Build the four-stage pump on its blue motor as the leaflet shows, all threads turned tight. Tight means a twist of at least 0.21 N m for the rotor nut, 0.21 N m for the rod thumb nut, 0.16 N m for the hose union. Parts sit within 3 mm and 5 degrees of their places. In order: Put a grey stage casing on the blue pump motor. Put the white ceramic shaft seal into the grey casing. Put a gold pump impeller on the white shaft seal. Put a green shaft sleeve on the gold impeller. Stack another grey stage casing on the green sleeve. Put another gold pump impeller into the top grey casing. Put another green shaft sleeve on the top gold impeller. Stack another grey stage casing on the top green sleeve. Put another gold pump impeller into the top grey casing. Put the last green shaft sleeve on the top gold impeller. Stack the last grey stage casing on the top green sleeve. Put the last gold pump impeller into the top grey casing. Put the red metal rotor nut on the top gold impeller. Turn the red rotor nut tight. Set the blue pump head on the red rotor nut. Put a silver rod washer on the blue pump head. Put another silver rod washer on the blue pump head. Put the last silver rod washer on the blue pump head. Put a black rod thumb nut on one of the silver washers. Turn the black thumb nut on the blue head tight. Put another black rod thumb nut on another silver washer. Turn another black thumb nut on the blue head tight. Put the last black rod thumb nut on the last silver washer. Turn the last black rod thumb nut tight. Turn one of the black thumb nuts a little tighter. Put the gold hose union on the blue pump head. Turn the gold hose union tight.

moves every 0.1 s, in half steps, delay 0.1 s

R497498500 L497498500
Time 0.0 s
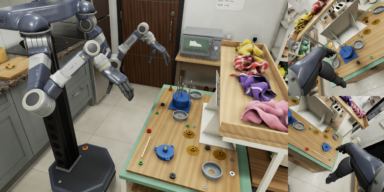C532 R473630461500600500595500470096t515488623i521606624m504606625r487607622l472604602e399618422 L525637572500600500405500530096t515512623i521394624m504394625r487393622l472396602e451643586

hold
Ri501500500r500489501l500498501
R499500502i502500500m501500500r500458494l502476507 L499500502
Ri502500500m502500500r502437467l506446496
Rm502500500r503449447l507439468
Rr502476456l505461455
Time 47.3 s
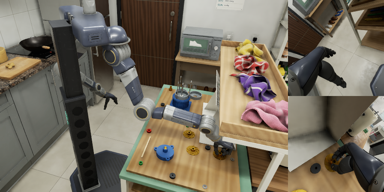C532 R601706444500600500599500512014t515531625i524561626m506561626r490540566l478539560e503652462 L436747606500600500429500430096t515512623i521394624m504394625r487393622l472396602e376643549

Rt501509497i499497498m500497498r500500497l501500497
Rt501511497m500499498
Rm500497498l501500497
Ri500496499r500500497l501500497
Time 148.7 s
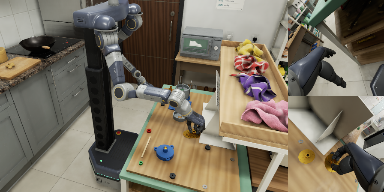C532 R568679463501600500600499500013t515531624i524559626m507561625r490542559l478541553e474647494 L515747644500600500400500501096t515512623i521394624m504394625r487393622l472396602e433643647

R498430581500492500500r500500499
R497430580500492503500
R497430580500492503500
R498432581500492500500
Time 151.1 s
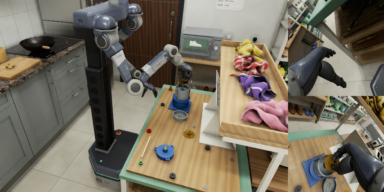C532 R567659556500600498596500528013t515531624i524559626m507560625r490542558l478541552e488649511 L515747644500600500400500501096t515512623i521394624m504394625r487393622l472396602e433643647

hold
R497498500
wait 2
R496500499
hold
R497498500
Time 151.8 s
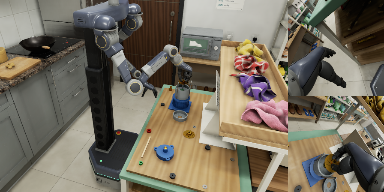C532 R566659555500600498596500527013t515531624i524559626m507560625r490542558l478541552e487650511 L515747644500600500400500501096t515512623i521394624m504394625r487393622l472396602e433643647

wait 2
R497500500
R497504500503500500500
R497510500
R498514499
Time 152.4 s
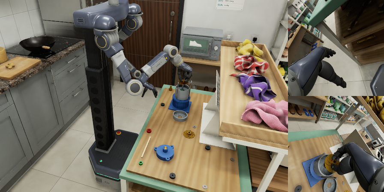C532 R566660556500600500596500527013t515531624i524559626m507560625r490542558l478541552e486650512 L515747644500600500400500501096t515512623i521394624m504394625r487393622l472396602e433643647

R497522500
R497532500
R497540500
R497542500
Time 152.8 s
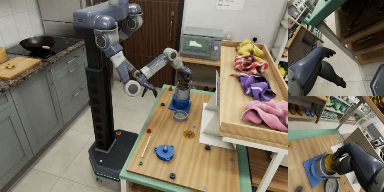C532 R566666555500600500596500527013t515531624i524559626m507560625r490542558l478541552e482653513 L515747644500600500400500501096t515512623i521394624m504394625r487393622l472396602e433643647

R497532500
R497520500t501505499i500497499
R499508502t500502500i500499500m500499500
Rt500499500i500501500m500501500
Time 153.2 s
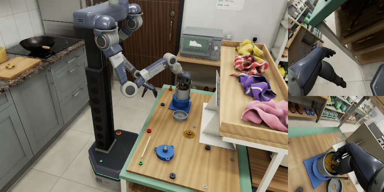C532 R566672555500600499596500527014t515531624i524559626m507560625r490542558l478541552e480654514 L515747644500600500400500501096t515512623i521394624m504394625r487393622l472396602e433643647

R497498500t500498500i499502500m500502500
Rt500497500i500504500m500504500
Rt500496500i500505500m500505500
Rt500496500i500508500m500505500r500500502l500498502
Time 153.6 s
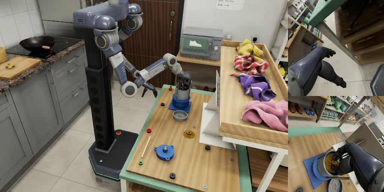C532 R566672556500600500596500528019t515528625i524562626m507563625r490542558l478541552e480654514 L515747644500600500400500501096t515512623i521394624m504394625r487393622l472396602e433643647

Rt500498500l501498503
Ri500503500r500498506l501498503
Rr500499505l500500505
Ri500500499r500499505l500500504
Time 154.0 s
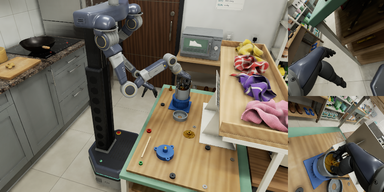C532 R566672556500600500596500527028t515525625i524568626m507568625r490541562l479539555e480654514 L515747644500600500400500501096t515512623i521394624m504394625r487393622l472396602e433643647

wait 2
Rl500500501
hold
R498496499
R498486499
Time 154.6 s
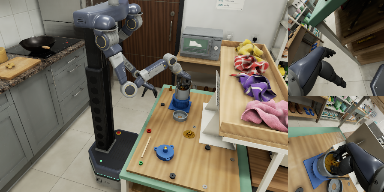C532 R566672556500600500596500527028t515525625i524568625m507568625r490540566l478539559e480654514 L515747644500600500400500501096t515512623i521394624m504394625r487393622l472396602e433643647

R497470500
R497444500
R498422499
R492422491
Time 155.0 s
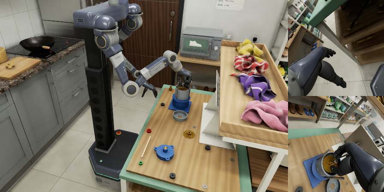C532 R566663555501600500596500527028t515525625i524568625m507568625r490540566l478539560e485651512 L515747644500600500400500501096t515512623i521394624m504394625r487393622l472396602e433643647

R485434477500502500500t500502500i500498500m500499500e524478480
R471454450500504500500t501505499i500499500m500498499l501500499e495492475
R458472425500506500500t500502500i500498500m500499500l501500500e469508475
R451484411502506501500
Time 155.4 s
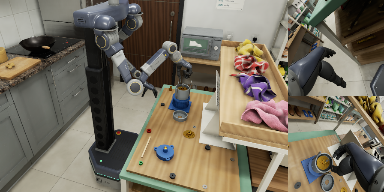C532 R562651548501600499597499525023t515528624i524567625m507566625r490540566l479539559e485649508 L515747644500600500400500501096t515512623i521394624m504394625r487393622l472396602e433643647

R449488407502506501500
R449492404499506502500t500499500
R449500407499506502500
R451510408500506500500
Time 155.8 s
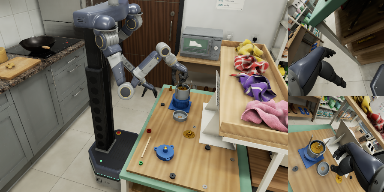C532 R551649527501600500598499521024t515528624i524566625m507567625r490540566l479539559e473653505 L515747644500600500400500501096t515512623i521394624m504394625r487393622l472396602e433643647

R451518408500508500500
R449526410499508502500
R449532410499506502500
R451534411499506502500
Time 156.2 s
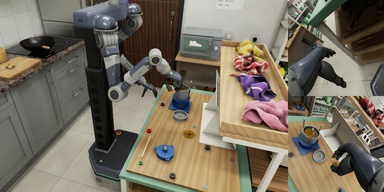C532 R540653507501600500599499515024t515527624i524566625m507567625r490540566l479539559e461658509 L515747644500600500400500501096t515512623i521394624m504394625r487393622l472396602e433643647

R453536413499506502500
R453536413500506500500
R453534413500508500500e472502506
R453534413499506502500
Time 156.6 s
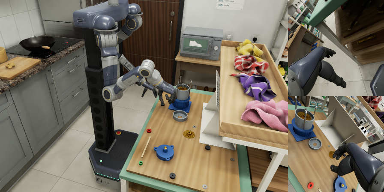C532 R530662487501600501599499511024t515527624i524566625m507567625r490540566l479539559e454660512 L515747644500600500400500501096t515512623i521394624m504394625r487393622l472396602e433643647

R453534413499506502500
R453534413500508500500
R453534413500508500500
R453534413497506500500
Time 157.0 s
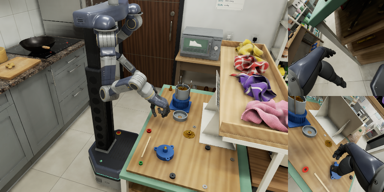C532 R519669467500600501600500505024t515527624i524566625m507567625r490540566l479539559e451659510 L515747644500600500400500501096t515512623i521394624m504394625r487393622l472396602e433643647

R453534413497506500500
R453534413500506500500
R453534413500506500500
R453536413499508502500
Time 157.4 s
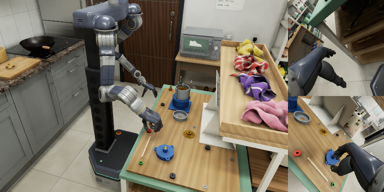C532 R509677448500600501600500501024t515527624i524566625m507567625r490540566l479539559e450657504 L515747644500600500400500501096t515512623i521394624m504394625r487393622l472396602e433643647

R454540417499508502500
R463546434498506499500e487486471
R474552453498504499500
R483558473
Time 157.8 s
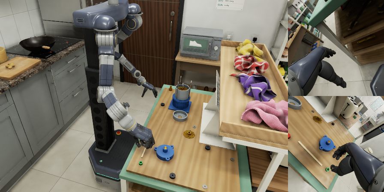C532 R500687431500600501600500496024t515527624i524566625m507567625r490540566l479539559e448653497 L515747644500600500400500501096t515512623i521394624m504394625r487393622l472396602e433643647

R490558487
R495548496
R500532500
R500516503
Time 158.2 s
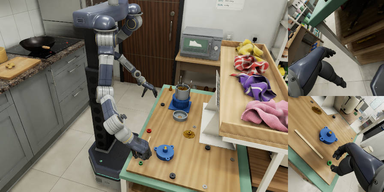C532 R498699428500600501600500496024t515527624i524566625m507567625r490540566l479539559e448653497 L515747644500600500400500501096t515512623i521394624m504394625r487393622l472396602e433643647

hold
hold
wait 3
R500498503
hold
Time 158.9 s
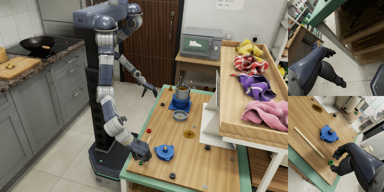C532 R499700428500600500600500495024t515527624i524566625m507567625r490540566l479539559e448654497 L515747644500600500400500501096t515512623i521394624m504394625r487393622l472396602e433643647

R500498503
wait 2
R502504501
R502512501
R502518501
R500522503
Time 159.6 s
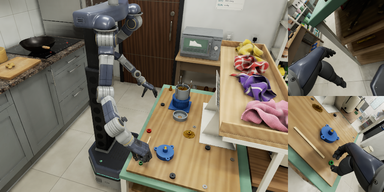C532 R499702428500600500600500496024t515527624i524566625m507567625r490540566l479539559e449654498 L515747644500600500400500501096t515512623i521394624m504394625r487393622l472396602e433643647

R499520502
R499516502
hold
hold
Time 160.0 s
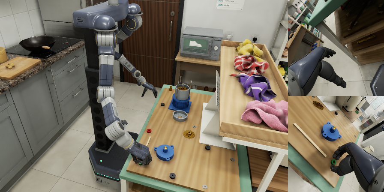C532 R499707428500600500600500496024t515527624i524566625m507567625r490540566l479539559e449654498 L515747644500600500400500501096t515512623i521394624m504394625r487393622l472396602e433643647

Rt500504500i500497500m500496500
Rt500505500i500496500m500495500
Rt500505500m500495500
Rt500504500i500496500m500495500
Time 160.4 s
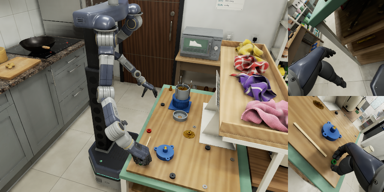C532 R499707428500600500600500495017t515531624i524563625m507563625r490540566l479539559e449654498 L515747644500600500400500501096t515512623i521394624m504394625r487393622l472396602e433643647

Rt500504500i500496500m500495500
Rt500499500i500496500m500499500
Rt500503499i499500500m499498499
Rt501507498i499499499m499497498r500500498l500500498
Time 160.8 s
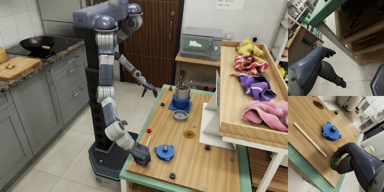C532 R499707428500600500600500495014t515531625i524560625m507560626r490540566l479539559e449654498 L515747644500600500400500501096t515512623i521394624m504394625r487393622l472396602e433643647

Ri500500499m500498499r500500497
Ri500498499m500497499l500500497
Rr500500497
Rt500505499l500501498
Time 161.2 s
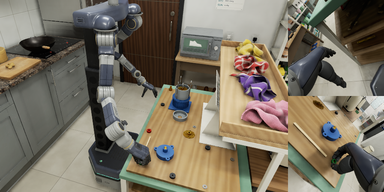C532 R499707428500600500600500495012t515533624i524561625m506560625r491540563l479539557e449654498 L515747644500600500400500501096t515512623i521394624m504394625r487393622l472396602e433643647

Ri500497500r499501498l500501498
Rt499505499
Rr500501498
R499496502t499506498i499497499l500500499
